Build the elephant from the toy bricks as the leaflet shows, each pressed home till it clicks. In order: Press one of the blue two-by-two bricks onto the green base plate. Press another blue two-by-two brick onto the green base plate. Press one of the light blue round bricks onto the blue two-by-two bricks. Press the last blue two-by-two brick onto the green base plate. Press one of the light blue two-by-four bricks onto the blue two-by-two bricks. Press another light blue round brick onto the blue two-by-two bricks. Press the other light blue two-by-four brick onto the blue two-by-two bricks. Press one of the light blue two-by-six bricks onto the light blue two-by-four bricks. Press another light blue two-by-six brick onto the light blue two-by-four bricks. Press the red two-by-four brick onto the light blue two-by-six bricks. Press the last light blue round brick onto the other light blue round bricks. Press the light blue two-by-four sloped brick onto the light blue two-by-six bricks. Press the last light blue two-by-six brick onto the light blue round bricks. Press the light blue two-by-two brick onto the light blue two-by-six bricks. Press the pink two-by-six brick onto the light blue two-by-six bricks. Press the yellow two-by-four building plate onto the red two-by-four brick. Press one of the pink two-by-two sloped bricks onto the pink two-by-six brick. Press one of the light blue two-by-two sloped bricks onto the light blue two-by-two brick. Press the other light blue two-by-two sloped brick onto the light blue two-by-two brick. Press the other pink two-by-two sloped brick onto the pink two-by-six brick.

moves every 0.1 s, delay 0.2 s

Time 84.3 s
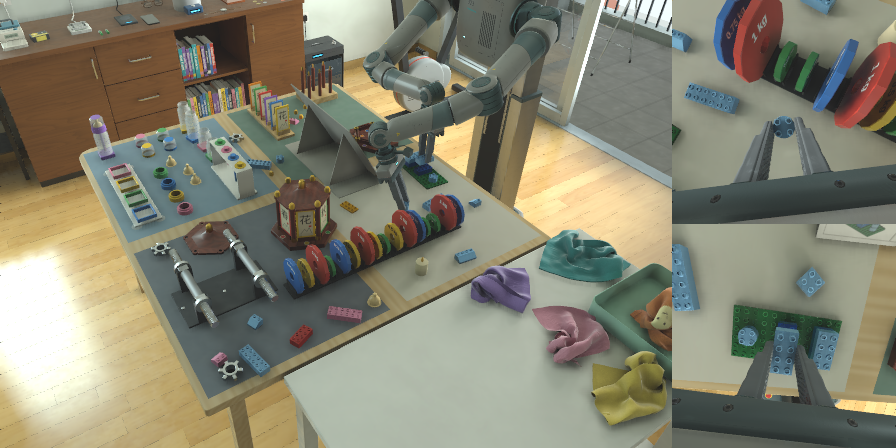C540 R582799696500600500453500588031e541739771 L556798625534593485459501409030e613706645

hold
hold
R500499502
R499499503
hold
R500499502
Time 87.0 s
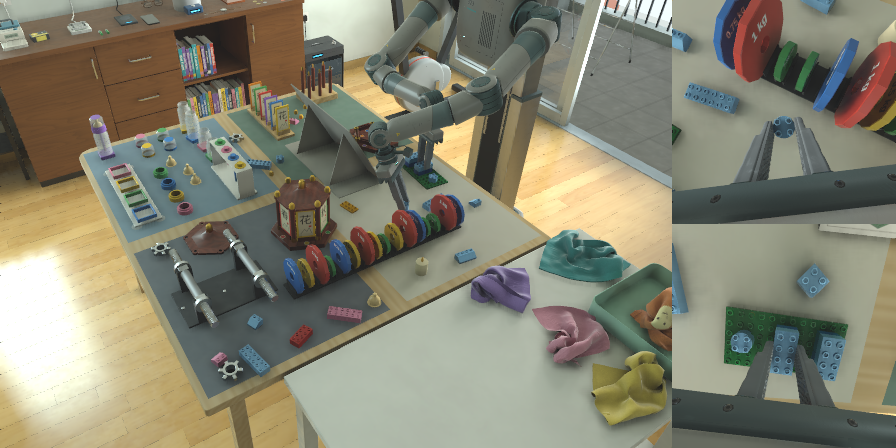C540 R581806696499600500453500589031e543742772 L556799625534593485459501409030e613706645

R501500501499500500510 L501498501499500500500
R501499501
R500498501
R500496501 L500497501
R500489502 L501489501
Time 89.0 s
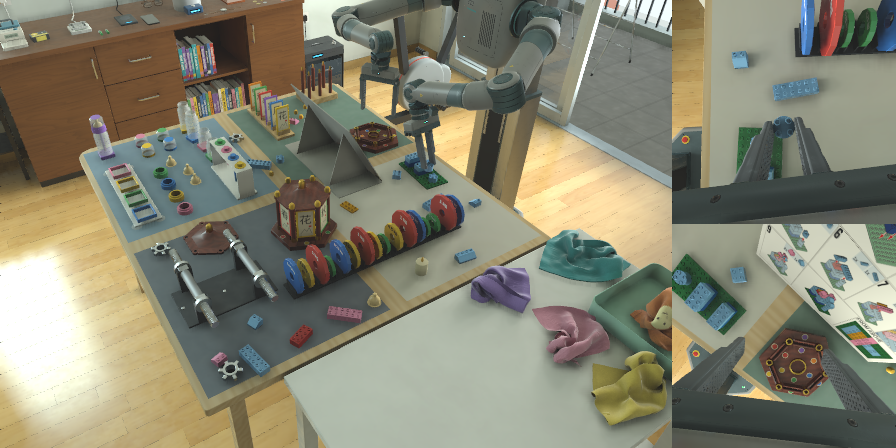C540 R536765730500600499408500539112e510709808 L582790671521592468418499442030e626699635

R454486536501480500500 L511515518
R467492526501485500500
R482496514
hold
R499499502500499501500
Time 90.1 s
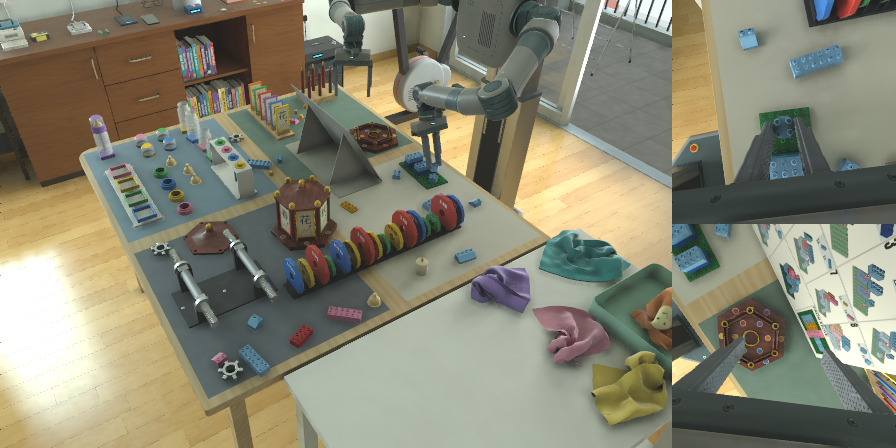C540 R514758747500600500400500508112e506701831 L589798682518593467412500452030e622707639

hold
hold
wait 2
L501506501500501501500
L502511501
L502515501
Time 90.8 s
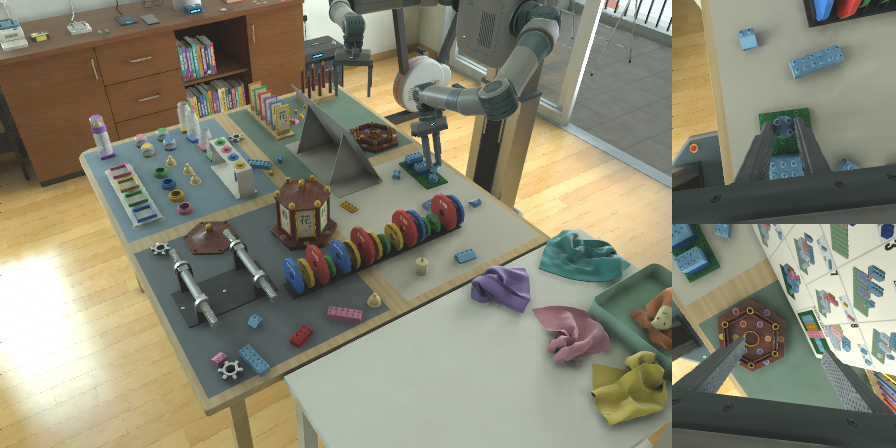C540 R515758746500600500400500508112e506701830 L589798682518593467412500452030e622707639

L501513500500501500500
L500510500
L501508501
L501508501
L501508501
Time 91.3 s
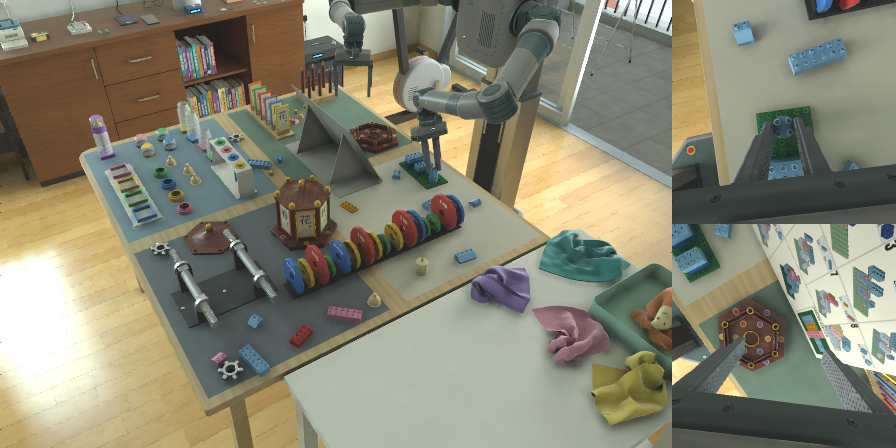C540 R515758746500600500400500508112e506701830 L589803682517593467412500453030e623710639

L501509500
L501511500
L501506500
L501500500
hold
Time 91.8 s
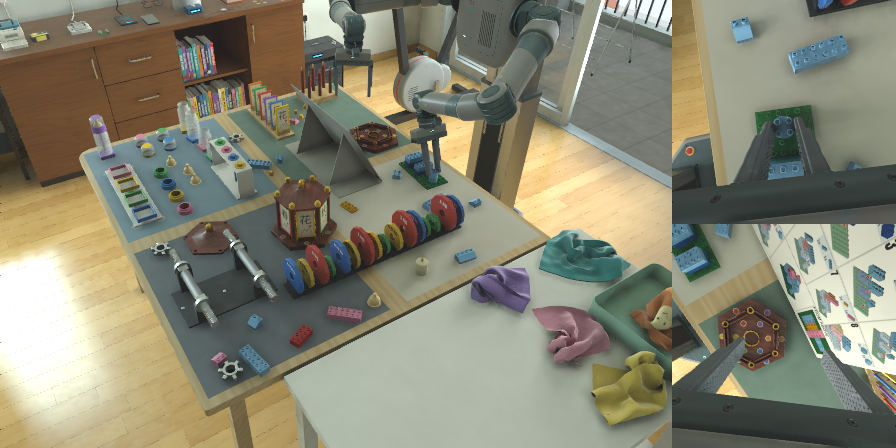C540 R515758746500600500400500508112e506701830 L589805682518592466412500453030e622712640

L501499500
hold
hold
L501499501500500500510
L501498501
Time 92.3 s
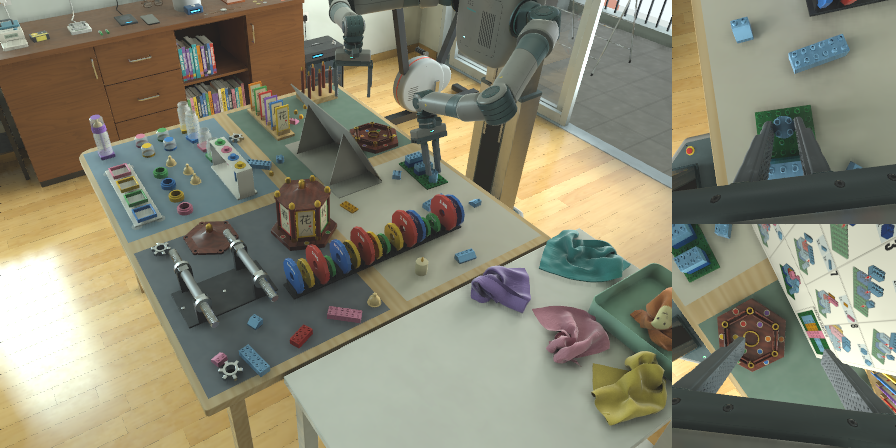C540 R515758746500600500400500508112e506701830 L589805682517593466412500453030e623712640

hold
L501497500
L501492500
L501484499501500500500
L500474492503499502500
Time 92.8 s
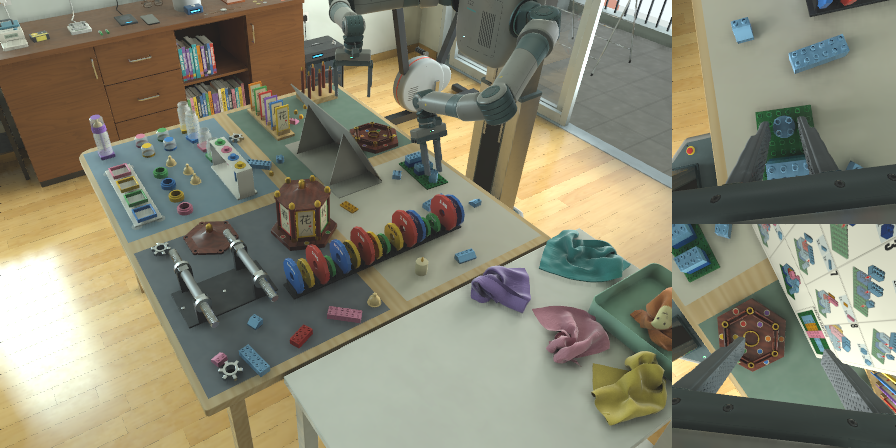C540 R515758746500600500400500508112e506701830 L589804682518593466412500453040e623711640

L500467482506497503500
L498470464510494506500
L498480448515491509540
L496491436517489511540
L496500432518488512540
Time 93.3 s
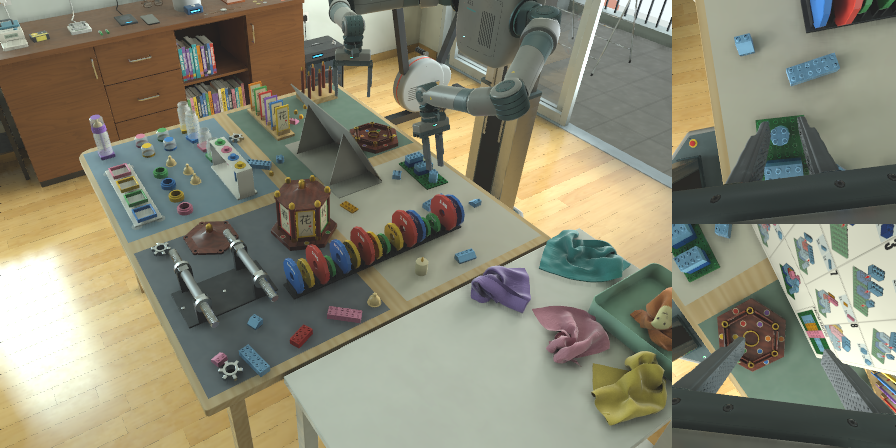C540 R515758746500600500400500508112e506701830 L588795675515595474413500450041e630705634

L496510438516490512532e565496483
L496519449513492511500
L497522468508495508500
L499520484
L500514495
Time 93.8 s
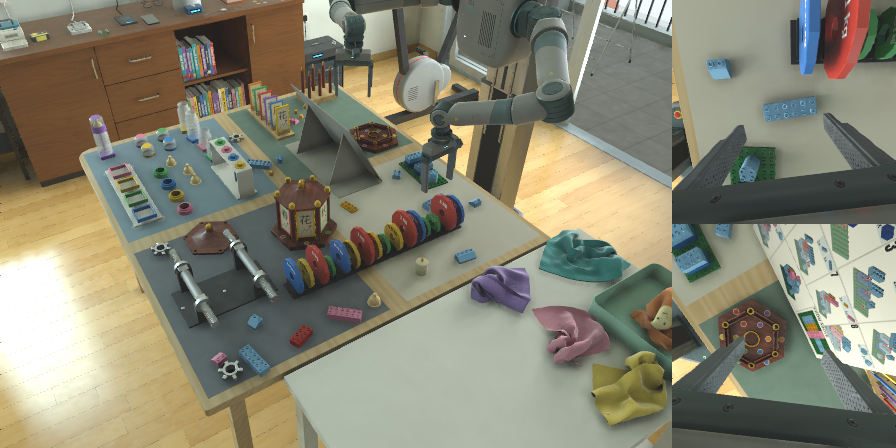C540 R515758746500600500400500508112e507701831 L587797651502600498421501438112e659700624

hold
hold
hold
hold
hold
hold
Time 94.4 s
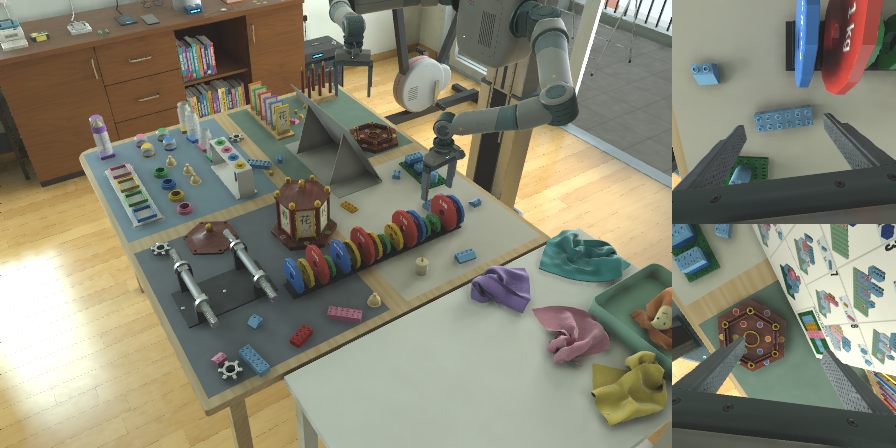C540 R515758746500600500400500508112e506701830 L586802648499600500422500437112e662703624

L500499502
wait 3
L501511501500499500500
L501524501500499499500
L501530501
L500527501
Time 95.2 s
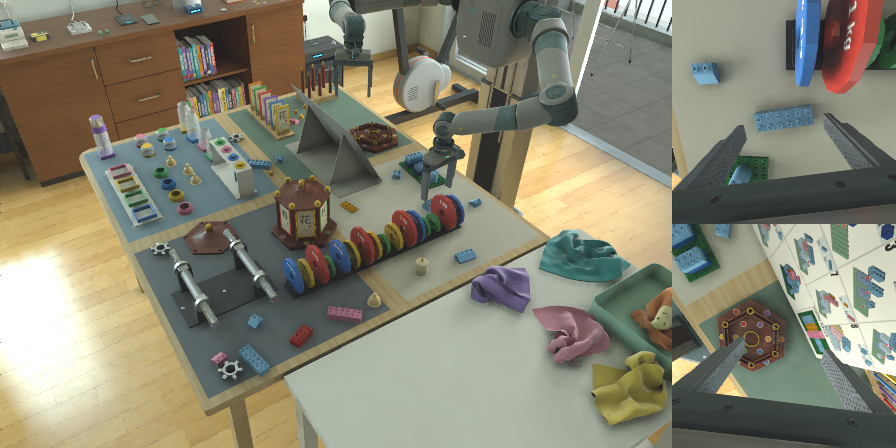C540 R515758746500600500400500508112e506701830 L586803648499600500422500437112e662703624

L501517501
L501507501499500501460
L501501501499500501460
L501499501500500500460
L500499501500500500490
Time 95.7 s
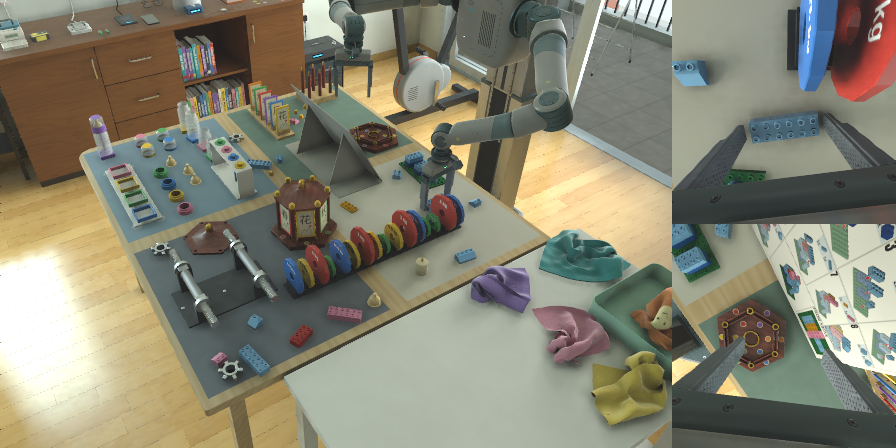C540 R515758746500600500400500508112e506701830 L586812648501600500423501436101e660709625

L500499501500500500490
L500498501500500500490
L501495501
L501488501
L501478501
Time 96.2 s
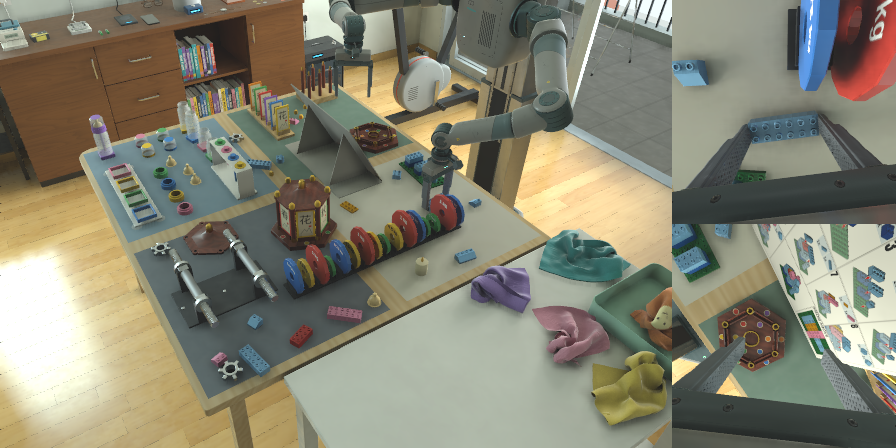C540 R515758746500600500400500508112e506701830 L586812648500600500423500436094e660709625

L501459501e504479495
L501442501500501500500e507469493
L500430504500503500500
L500431510500508500500
L499447524500520499500
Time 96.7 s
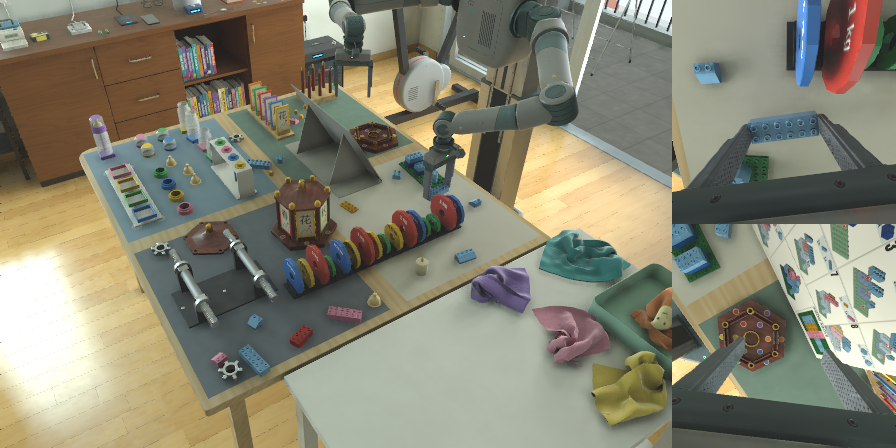C540 R515758746500600500400500508112e506701830 L586796648500600500422500437094e663700623

L497467538500533499500
L496486550500543499500
L495497555500548500500e467499506
L496503557500550500500
L496506557500550500500
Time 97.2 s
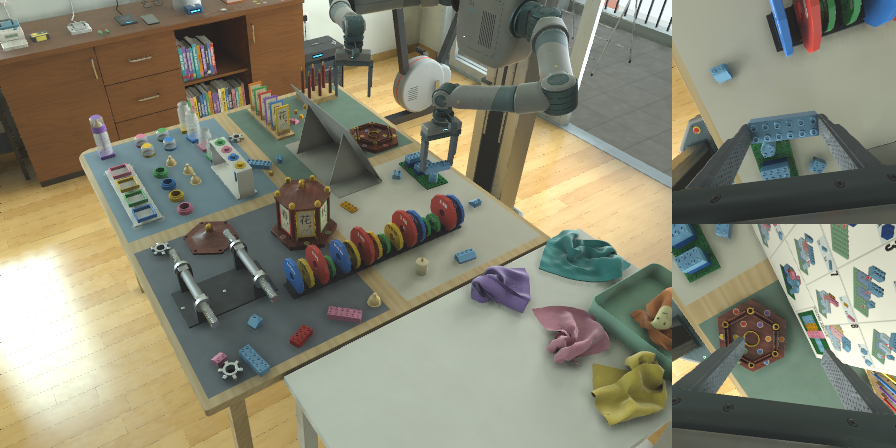C540 R515758746500600500400500508112e506701830 L585782660500600500405500470094e660694623

L496509558500550500500
L496512558501550500500
L496515558501551500500
L496517557501550500500e453511520
L496521556500549500500e452512522
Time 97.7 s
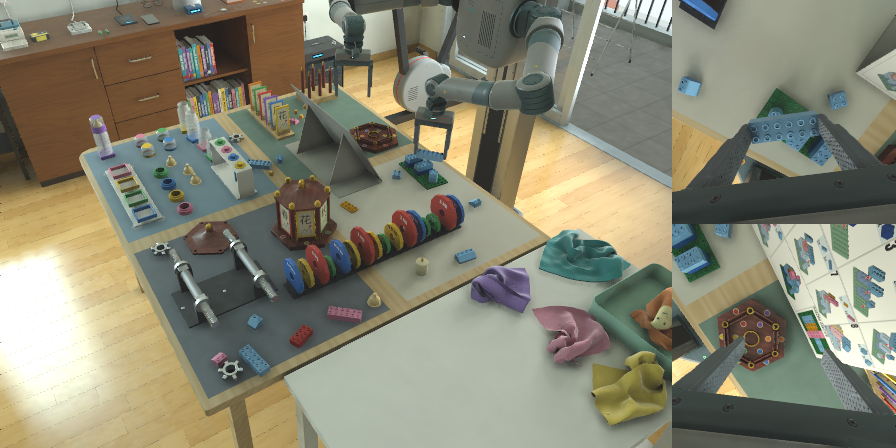C540 R515758746500600500400500508112e506701830 L583786683500600499408500540094e644696627

L496523551500545500500e455513523
L498524539500534500500e466515520
L499522524501521501500
L500515512
hold
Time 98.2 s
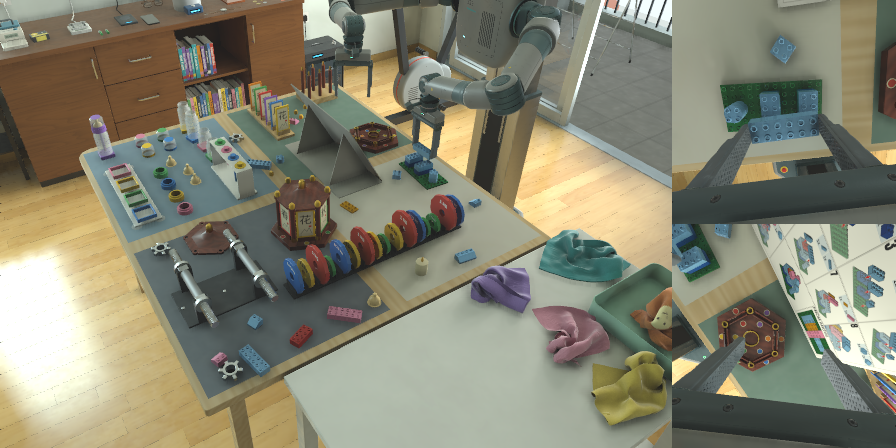C540 R515758746500600500400500508112e506701830 L581795704501600499449501586094e626701635

L501502501500501500500
hold
hold
L501499501
L501500501
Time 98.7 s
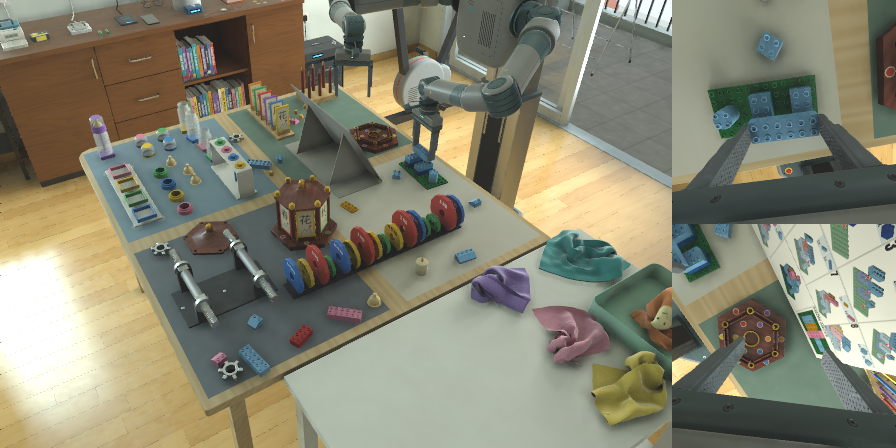C540 R515758746500600500400500508112e506701830 L581798705500600500453500588094e624704637

L501503500
L501505500
L501507500
L501507500
L501508500
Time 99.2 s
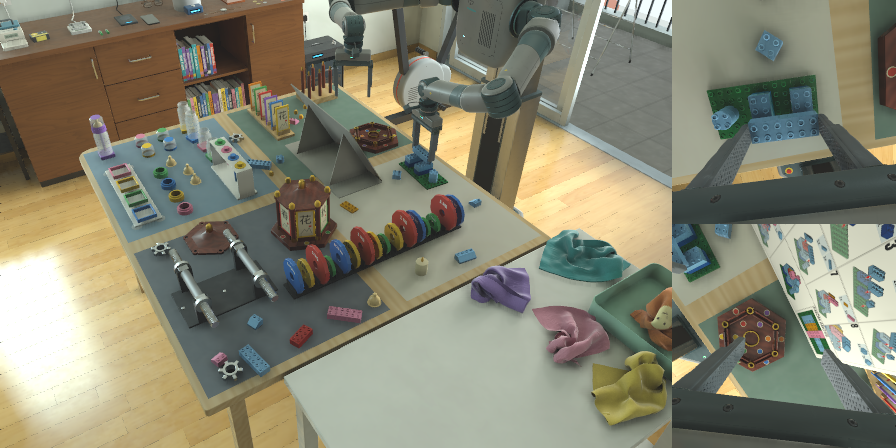C540 R515758746500600500400500508112e506701830 L581799705500600500453500588094e624704637

L501509500
L501511500
L501512500
hold
L501507500
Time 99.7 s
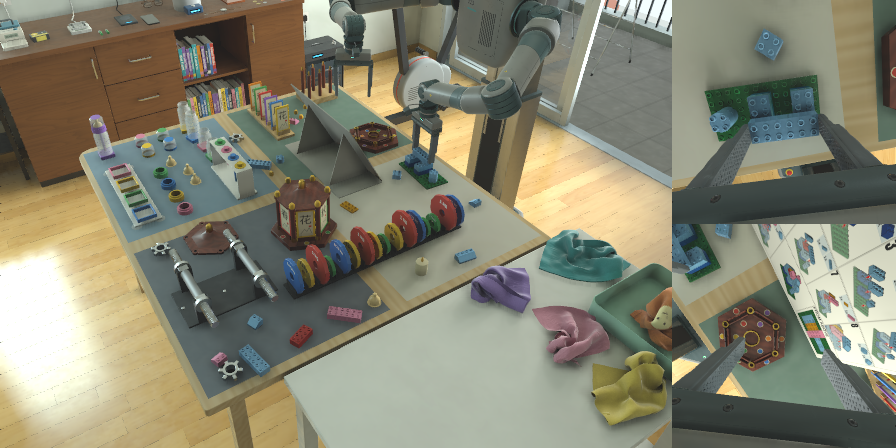C540 R515758746500600500400500508112e506701830 L581801705500600500453500588094e624706638

L501503500
L501501500
L501500500
hold
hold
L501499501500500500510
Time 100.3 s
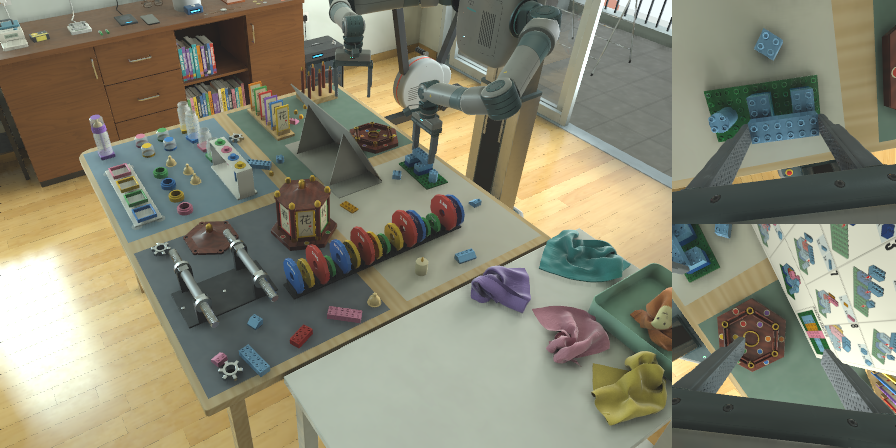C540 R515759746500600500400500508112e506701830 L581801705500600500453500588094e624706638

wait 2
L501497501
L501491500
L500482500
L496467496500494500500
L491455492500487500500
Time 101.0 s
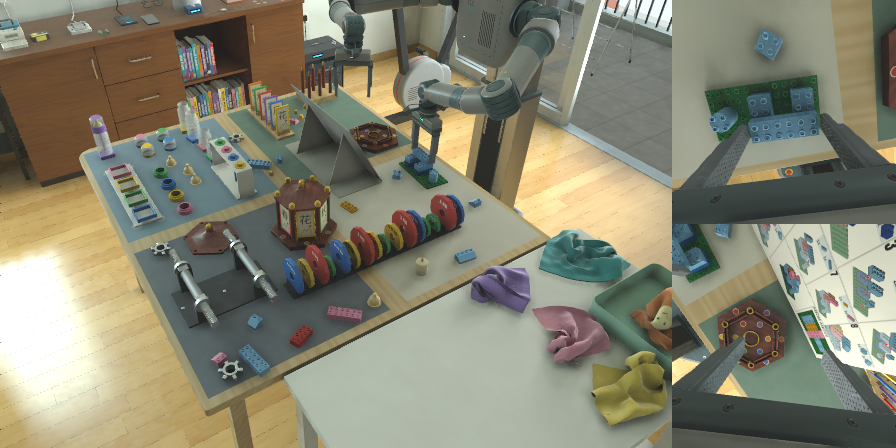C540 R515758746500600500400500508112e506701830 L581799705500600500453500588104e624705637

L482448483500475500500
L474447476500465500460
L469449471500457500460e504468494
L467452470500454500460e503472496
L466454470500453500482e502474497
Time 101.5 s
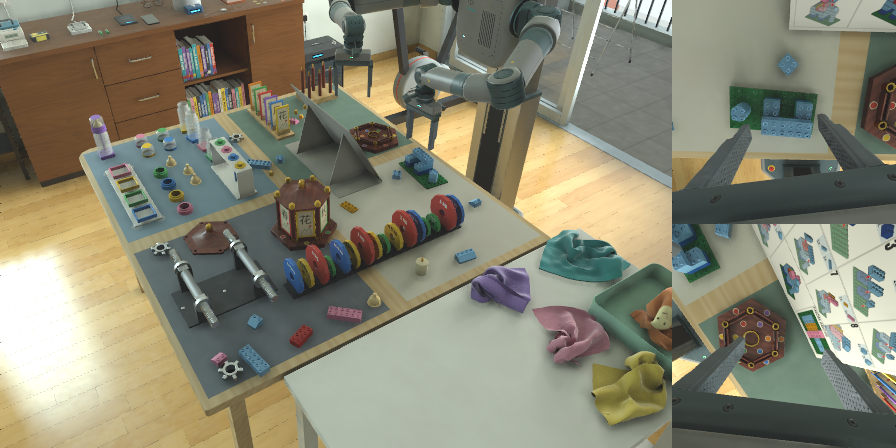C540 R515758746500600500400500508112e506701830 L573780698500600500426500567066e626693634

L466457470500453500500e498477500
L466461470500454500500
L467465471500456500500
L473472476500463500500
L481481482499473500500
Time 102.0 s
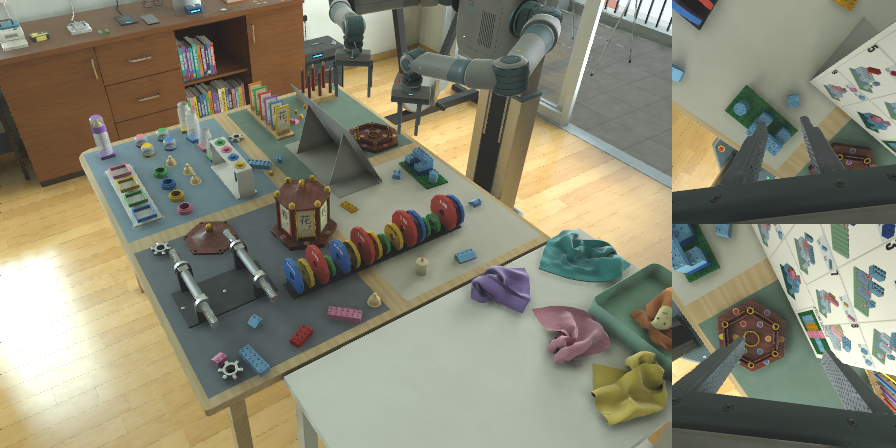C540 R515759746500600500400500508112e506701830 L561764687500600500401500513048e626685634

L490489490499484501500
hold
L499498499
hold
L501499500500500500500
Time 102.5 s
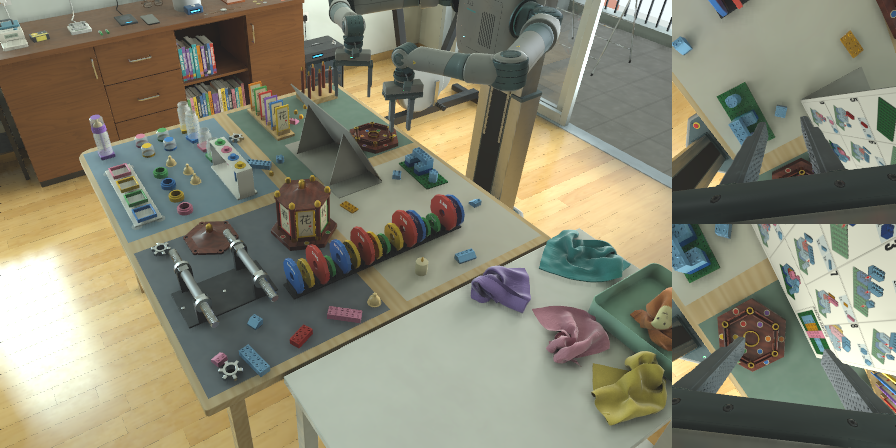C540 R515758746500600500400500508112e506701830 L554758681500600500402500482048e625681635

hold
B500499500
B499496502
B497492505
B494488508
B492483511
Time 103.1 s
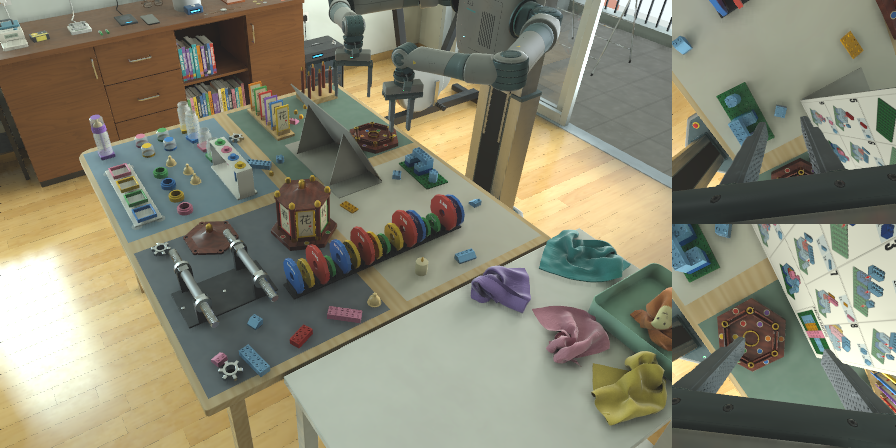C540 R515758746500600500400500507112e506701831 L554758681500600500402500482048e625681635

B491479514
L500499502 B490475516
B488471518
B486467521
B485463524
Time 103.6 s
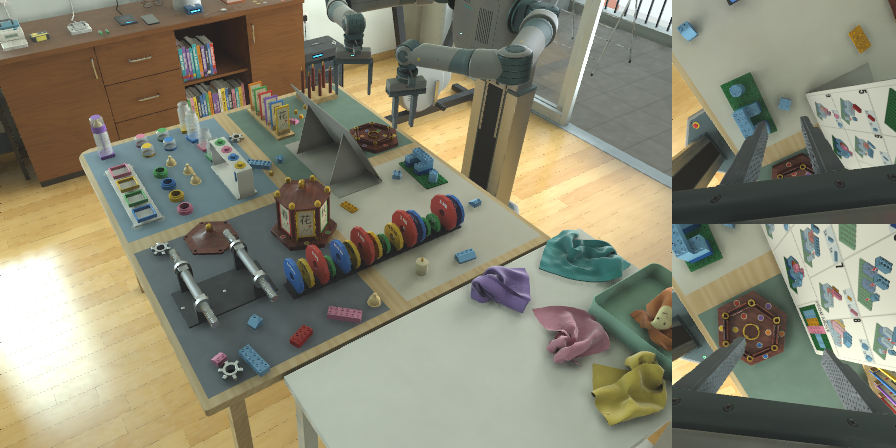C540 R515758751500600500400500503112e503701834 L557758688500600500403500477048e630681644

B484460526
B482456528
B480453530
B479449533
B479446535
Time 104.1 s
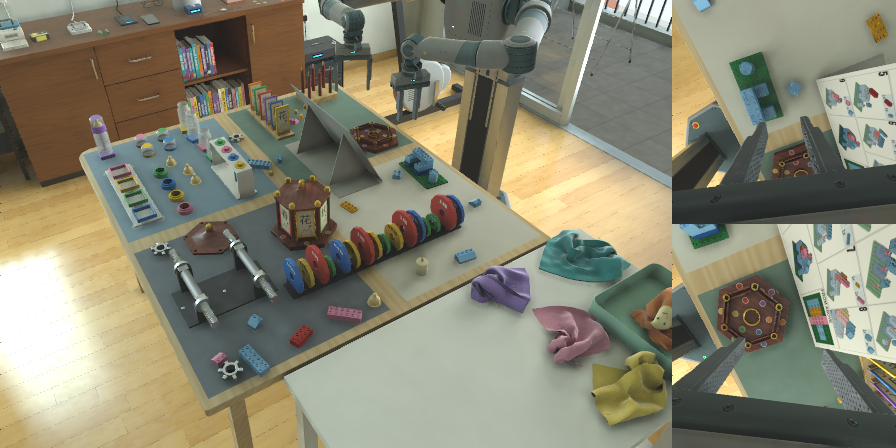C540 R514758760500600500400500493112e495701841 L563758701500600500405500468048e639681663

B478444536
B477441537
B476439539
B475436541
B474434542
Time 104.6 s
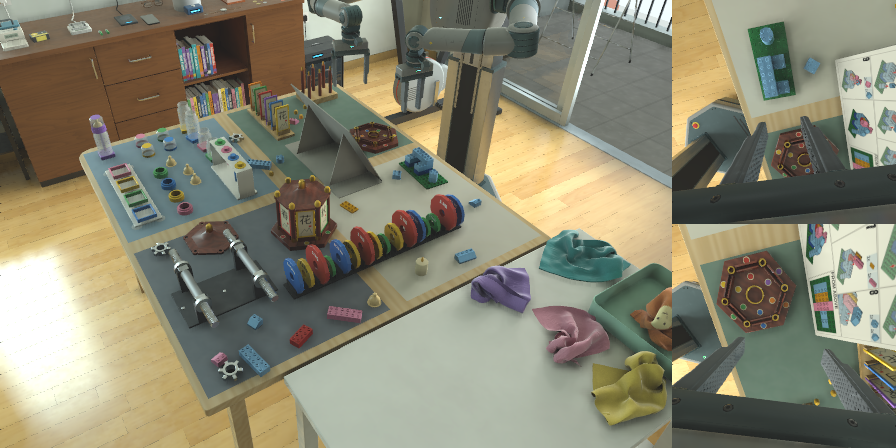C540 R512758773500600500402500479112e480701852 L568758722500600500411500454048e650681698

B473432543
B473431544
B473430545
B473429546
B472429546
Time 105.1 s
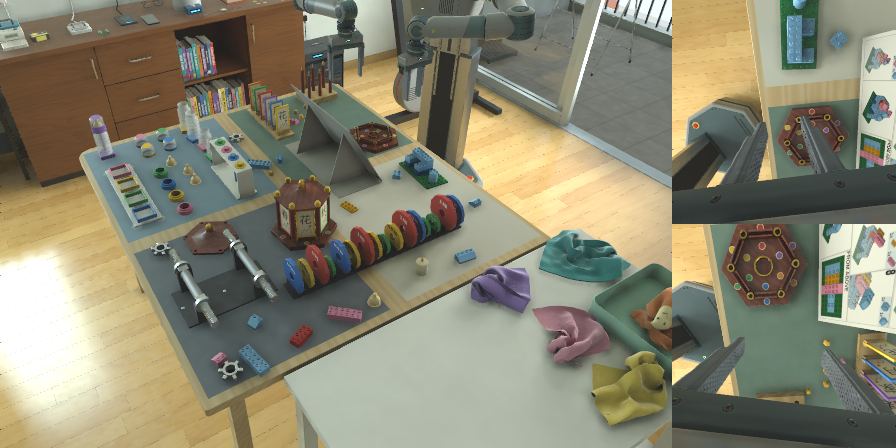C540 R508758786500600500406500465112e467701858 L571758744500600500418500442048e655681728

B472428546
B472428546
B472427546
B472428546
B472429546
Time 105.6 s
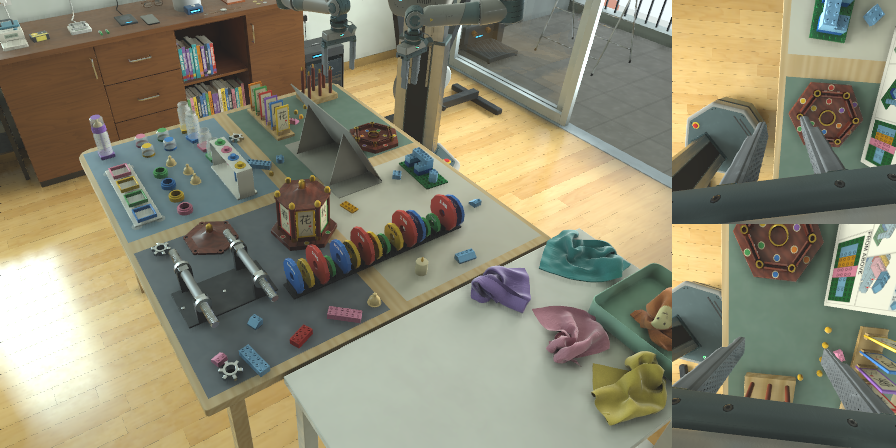C540 R501758800500600500414500450112e448701864 L570758769500600500430500429048e655681767

B472430545
B473431544
B474432543
B474434543
B474436541
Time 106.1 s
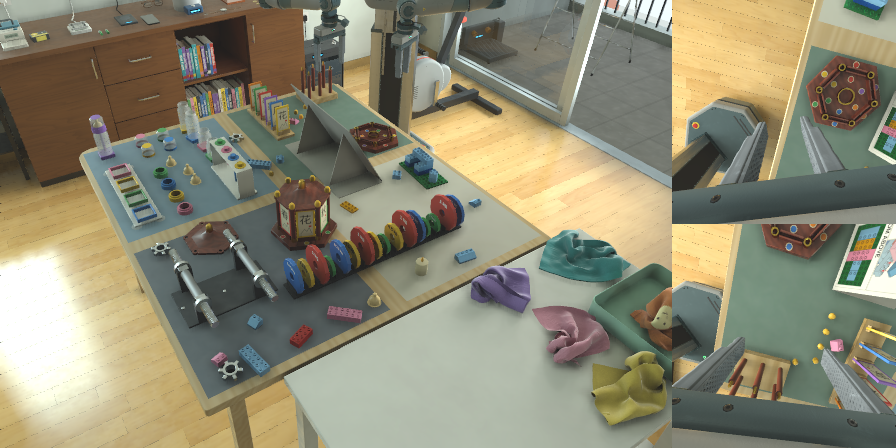C540 R492758813500600500423500436112e429701867 L565758793500600500442500418048e649681806

B475438540
B477440538
B478443537
B478446535
B479448533
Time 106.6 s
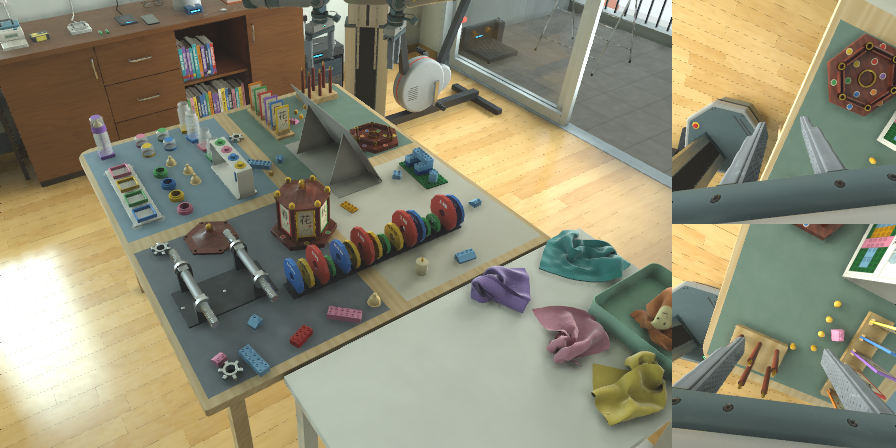C540 R482758822500600500434500425112e412701867 L557758814500600500455500411048e639681840

B480451531
B482455529
B483459526
B485463524
B486466522
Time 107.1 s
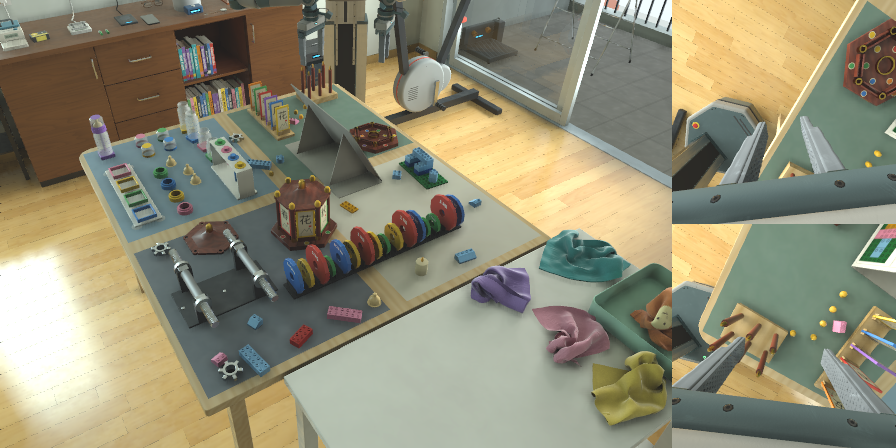C540 R472758829500600500443500418112e395701864 L548758831500600500466500406048e624681869

B487470520
B489474517
B491479514
B493482511
B494486509
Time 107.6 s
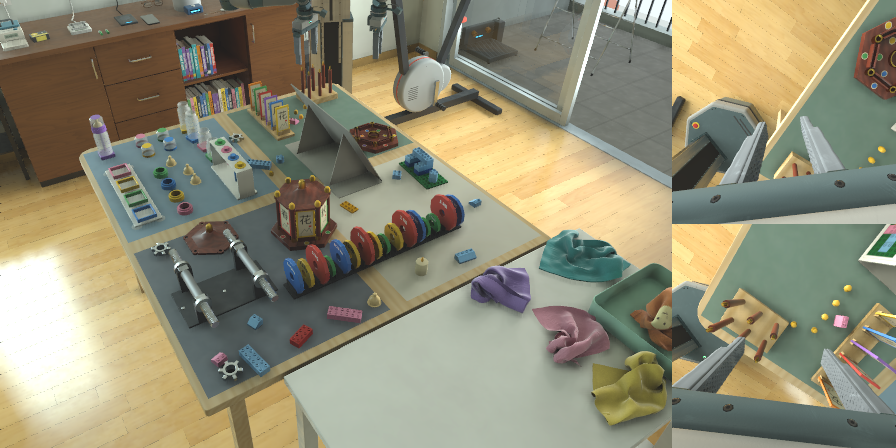C540 R467758832500600500449500414112e389701862 L543758838500600500473500404048e617681881

B496491506
B498496503
B499498501
B500497501
B501493501
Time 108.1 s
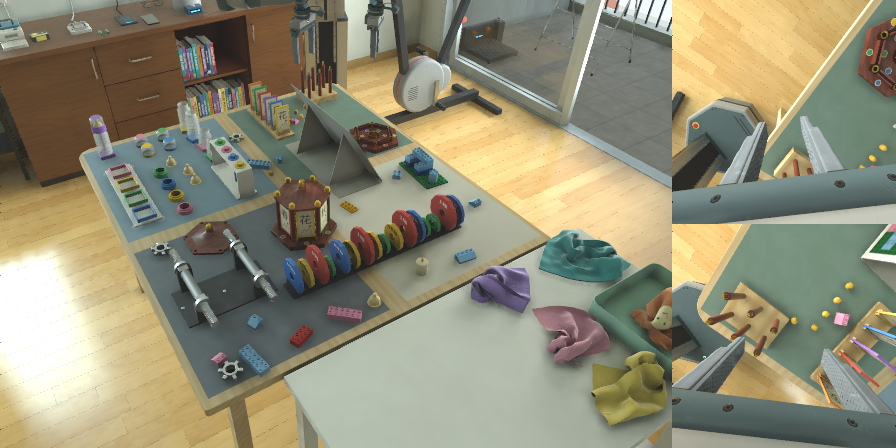C540 R465758833500600500451500413112e386701861 L541758841500600500475500403048e613681886

B502489502
B502485502
B503481503
B504477504
B504474505
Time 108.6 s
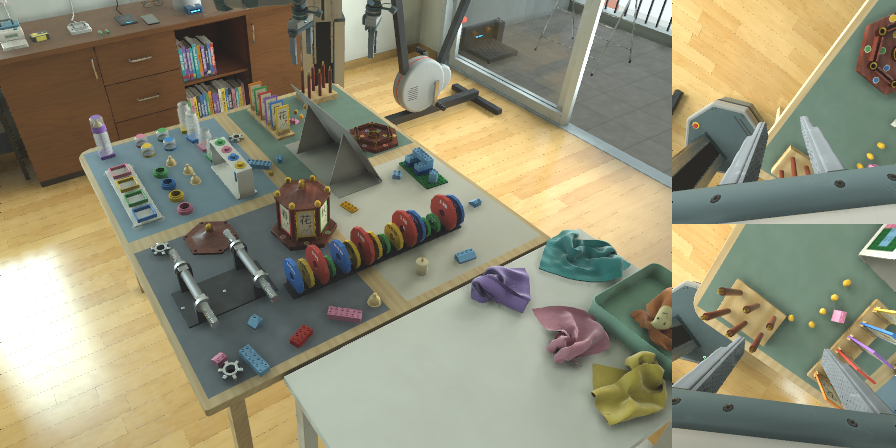C540 R461758831500600500451500413112e380701859 L536758840500600500476500403048e608681885

B504471505
B505467505
B506464506
B506460507
B507457507
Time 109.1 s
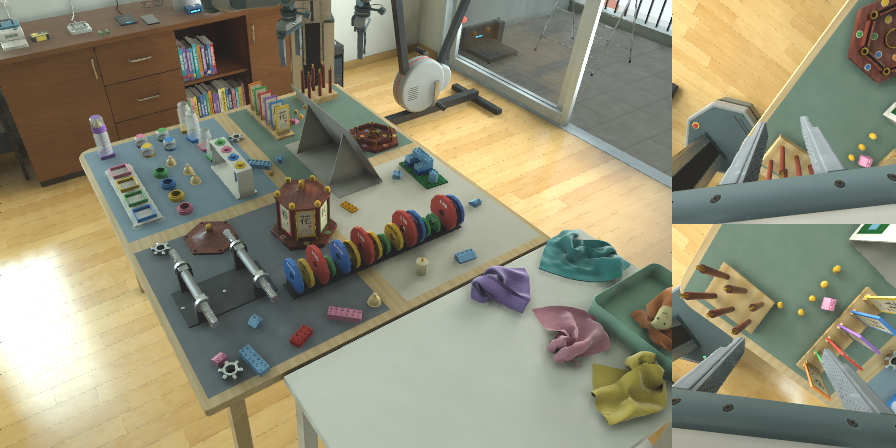C540 R450758827500600500453500412112e370701854 L525758837500600500477500403048e597681884

B507454508
B508451508
B508448509
B509445509
B509443510
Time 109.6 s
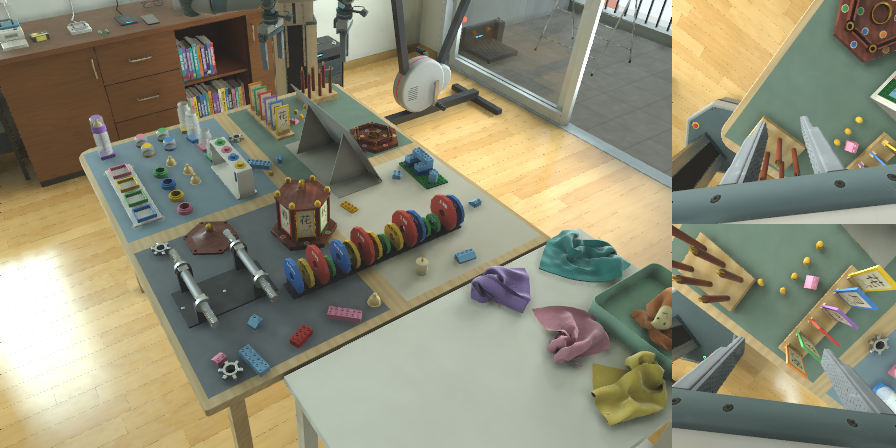C540 R431758819500600500456500410112e352701844 L506758831500600500480500402048e577681880

B509440510
B510438511
B510436511
B511434512
B511431512
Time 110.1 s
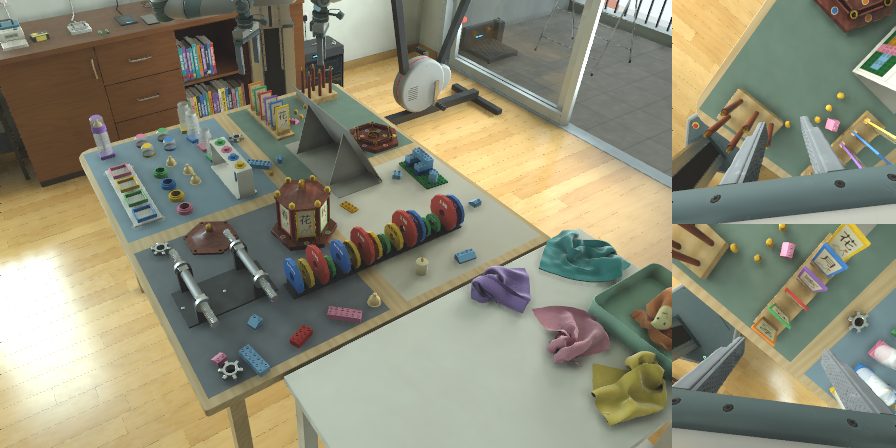C540 R407758807500600500459500409112e327701830 L481758822500600500484500401048e551681874

B511430512
B511428512
R499499501 B512427512
B512426513
B512425513
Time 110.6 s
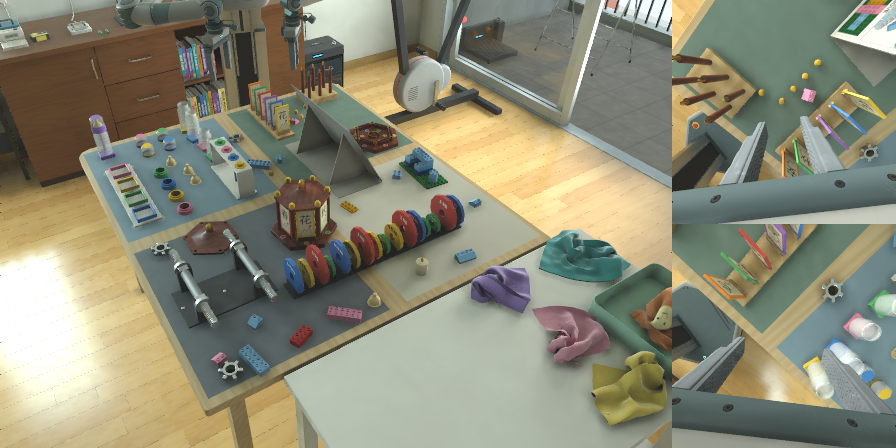C540 R379758793500600500463500407112e299701812 L452758811500600500488500401048e521681866

B512424513
B513423513
B513423513
B512422513
B512423513
